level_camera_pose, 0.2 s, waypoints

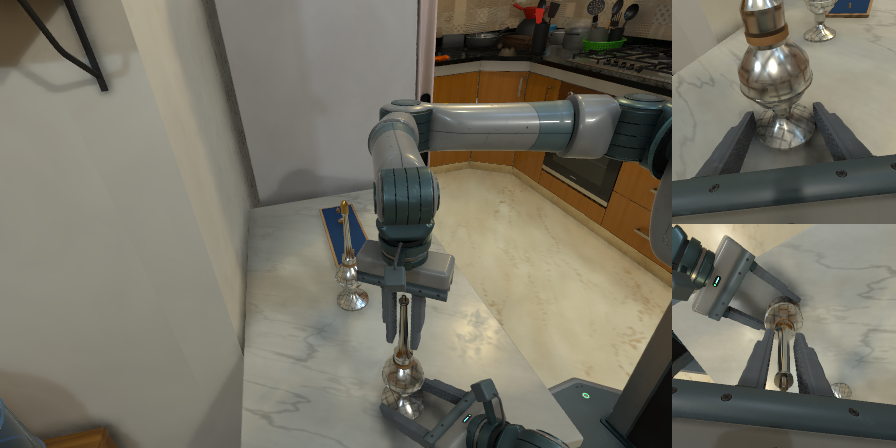R 66 487 410, 0 100 0, -91 0 42, 28. L 69 650 408, -56 46 69, 78 0 62, 78. Base. Camera 667, -5 54 84, 100 9 0
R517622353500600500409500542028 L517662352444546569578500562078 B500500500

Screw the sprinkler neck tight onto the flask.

R517622353500600500407500536000 L517662352444545570578500562068
